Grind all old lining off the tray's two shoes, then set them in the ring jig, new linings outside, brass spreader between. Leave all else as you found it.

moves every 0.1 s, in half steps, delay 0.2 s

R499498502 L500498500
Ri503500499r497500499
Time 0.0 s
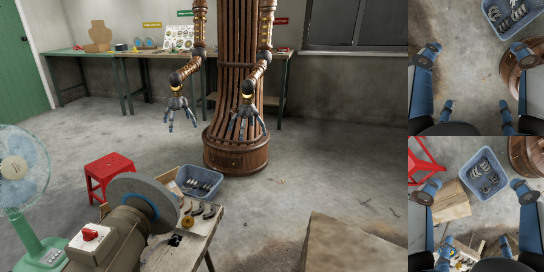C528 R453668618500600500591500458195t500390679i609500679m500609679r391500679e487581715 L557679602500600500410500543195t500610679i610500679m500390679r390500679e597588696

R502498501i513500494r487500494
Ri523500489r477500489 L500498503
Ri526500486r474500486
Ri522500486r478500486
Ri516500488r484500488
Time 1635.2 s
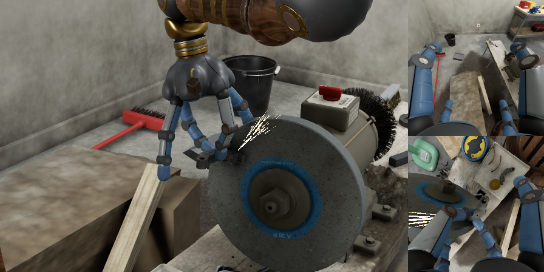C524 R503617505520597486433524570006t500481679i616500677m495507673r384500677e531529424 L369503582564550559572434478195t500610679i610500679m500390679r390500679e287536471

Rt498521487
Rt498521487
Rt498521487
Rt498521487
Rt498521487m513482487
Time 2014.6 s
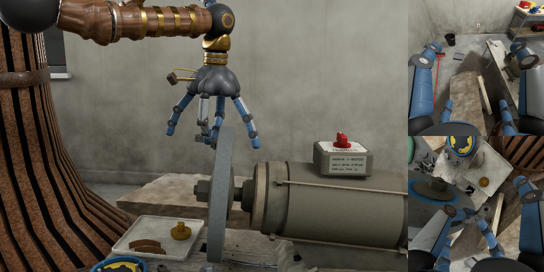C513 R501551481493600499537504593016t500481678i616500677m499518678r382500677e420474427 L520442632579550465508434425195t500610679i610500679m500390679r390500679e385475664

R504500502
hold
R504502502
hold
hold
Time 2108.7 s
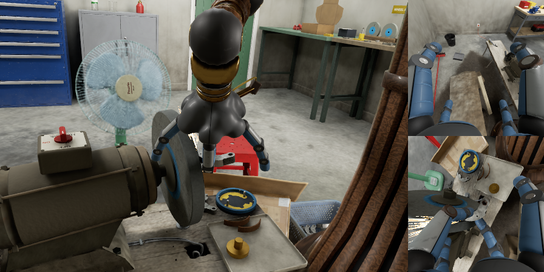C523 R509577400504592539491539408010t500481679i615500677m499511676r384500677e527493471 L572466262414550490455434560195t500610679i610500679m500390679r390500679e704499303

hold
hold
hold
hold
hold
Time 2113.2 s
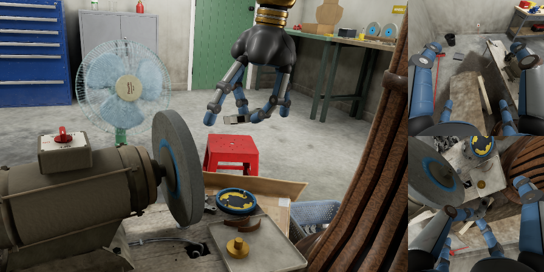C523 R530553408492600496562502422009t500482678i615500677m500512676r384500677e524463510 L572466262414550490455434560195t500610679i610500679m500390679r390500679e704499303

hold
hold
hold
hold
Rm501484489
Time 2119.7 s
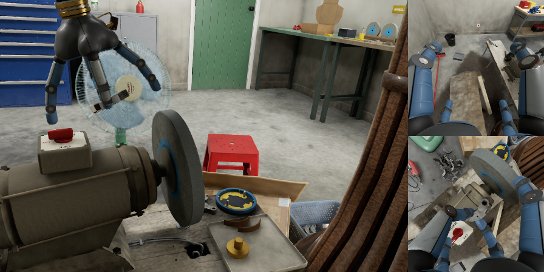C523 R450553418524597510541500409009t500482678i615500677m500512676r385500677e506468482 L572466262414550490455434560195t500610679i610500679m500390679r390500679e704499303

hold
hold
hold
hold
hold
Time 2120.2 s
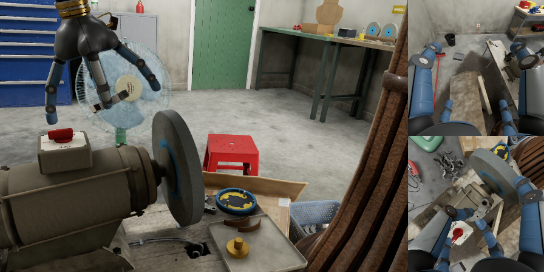C523 R450553418524597511541500409009t500482678i615500677m500512676r385500677e506468482 L572466262414550490455434560195t500610679i610500679m500390679r390500679e704499303

hold
hold
hold
R500518498
R499532496
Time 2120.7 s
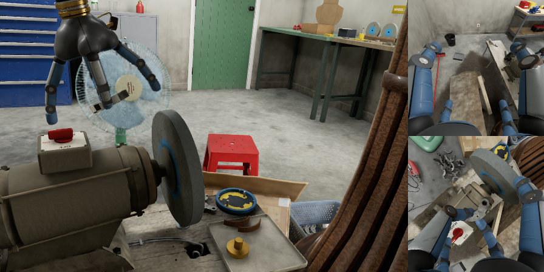C523 R450553418524597511541500409009t500482678i615500677m500512676r385500677e506468482 L572466262414550490455434560195t500610679i610500679m500390679r390500679e704499303

R500530490
R498520482
R499510476
R502502471
R508500470500498500500
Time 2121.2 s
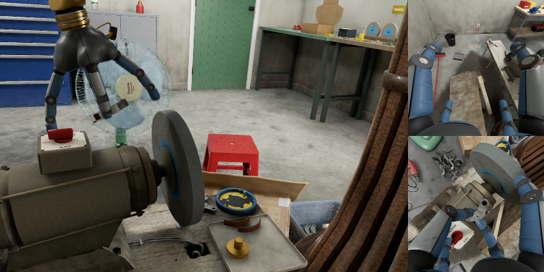C523 R450559416524597511541500409009t500482678i615500677m500512676r385499677e505469478 L572466262414550490455434560195t500610679i610500679m500390679r390500679e704499303

R513500468
R520500469
R526500472t500515491m500482489
R526498478
R520490487
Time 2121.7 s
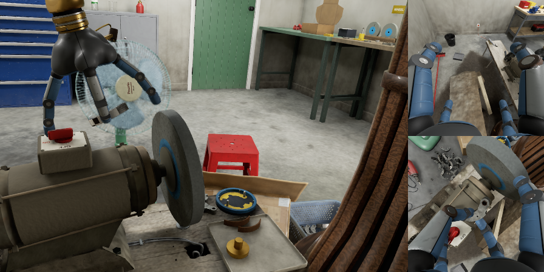C523 R452559411524597511539501408009t500482678i615500677m500512676r384491676e505470476 L571466263414550490455434560195t500610679i610500679m500390679r390500679e704499303

R507470494
R496454499
R494466499
hold
R502500498
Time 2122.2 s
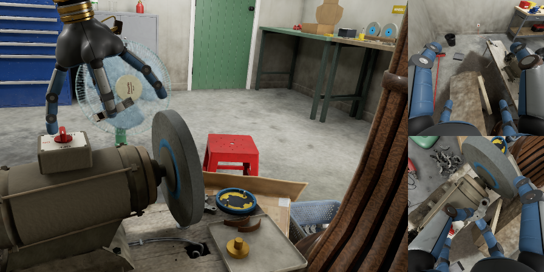C523 R455552408523597511542500409009t500482678i615500677m500511675r384500677e505468478 L572466262414550490455434560195t500610679i610500679m500390679r390500679e704499303

hold
hold
hold
R550498493503504505500
R601496486505510511500e559540546
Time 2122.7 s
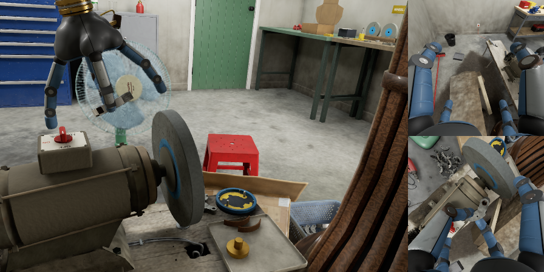C523 R455551408524597511542500409009t500482678i615500677m500511676r384500677e505468478 L572466262414550490455434560195t500610679i610500679m500390679r390500679e704499303

R624496485505512513500e570548548
R622494485507512513500
R621496483507512513500
R619498482507512513500
R619500482507514513500e544524523
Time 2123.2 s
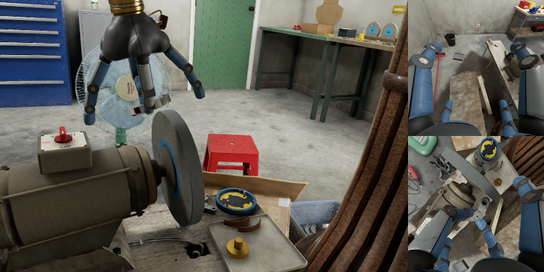C523 R481550406514598513533508406009t500482678i615500677m500511675r384500677e520479488 L572466263414550490455434560195t500610679i610500679m500390679r390500679e704499303

R616506478509516512500e522508516
R599530468514524515500e515520484
R576558456519532520500e520544451
R560574450520538524500e527558430
R548574450518536525500
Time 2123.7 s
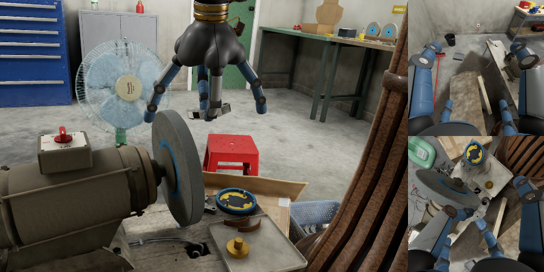C523 R510554400501598520513520403009t500482678i615500677m500511675r384500677e528487484 L572466263414550490455434560195t500610679i610500679m500390679r390500679e704499303

R530546469512522516500
R510516488
hold
hold
hold
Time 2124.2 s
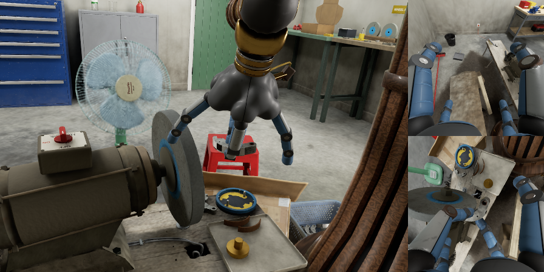C523 R518566393493595532489531405009t500482678i615500677m500511676r384500677e532496472 L572466262414550490455434560195t500610679i610500679m500390679r390500679e704499303

hold
R499500496
hold
R499500496
hold
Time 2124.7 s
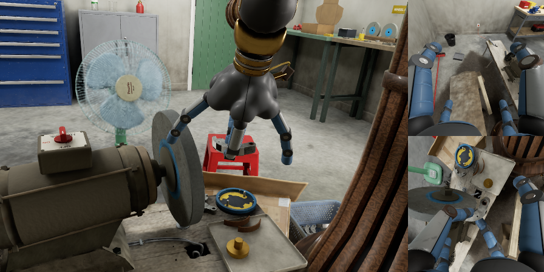C523 R518566393493595531490530405009t500482678i615500677m500511676r384500677e532496472 L572466262414550490455434560195t500610679i610500679m500390679r390500679e704499303

hold
hold
hold
hold
hold
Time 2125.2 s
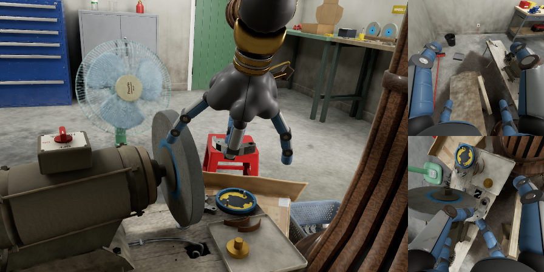C523 R518566392493595531490530405009t500482678i615500677m500511676r384500677e532496472 L572466262414550490455434560195t500610679i610500679m500390679r390500679e704499303

hold
R489518513502500498500
R478534530503498497500
R473538537503496495500
R476532532
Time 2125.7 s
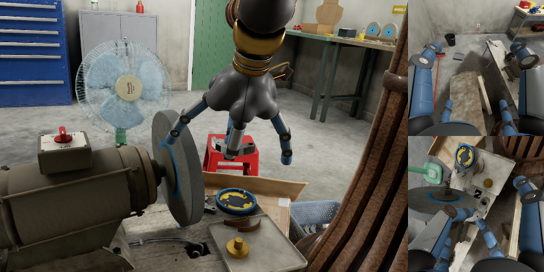C523 R516568395494595532490531406009t500482678i615500677m500511676r384500677e532495474 L572466262414550490455434560195t500610679i610500679m500390679r390500679e704499303

R480524523
R487518515
R493510506502500500500
hold
hold
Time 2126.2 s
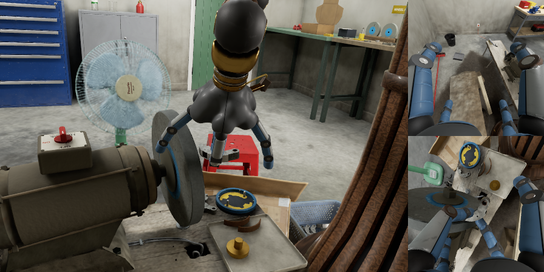C523 R511575402495594533492532406009t500482678i615500677m500511676r384500677e532493478 L572466262414550490455434560195t500610679i610500679m500390679r390500679e704499303

hold
hold
R500502498
R495502495502500498500
R490502494503500495500
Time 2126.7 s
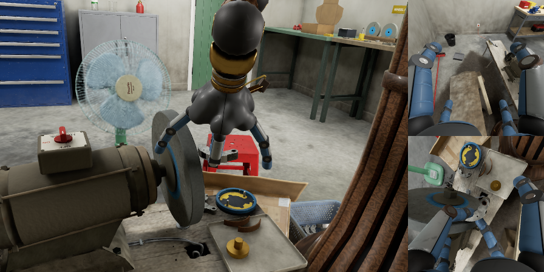C523 R511575402495594533492533406009t500482678i615500677m500511676r384500677e532493478 L572466262414550490455434560195t500610679i610500679m500390679r390500679e704499303

R492500492
R490500494
R493502495
R493502495
R494502493
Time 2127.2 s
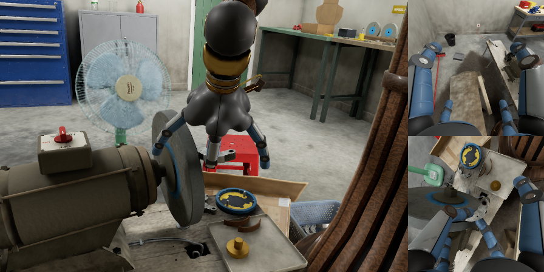C523 R509575401497594534493534406010t500481679i615500677m499511675r384500677e531493476 L572466262414550490455434560195t500610679i610500679m500390679r390500679e704499303

hold
hold
hold
R497502497
Re495490513
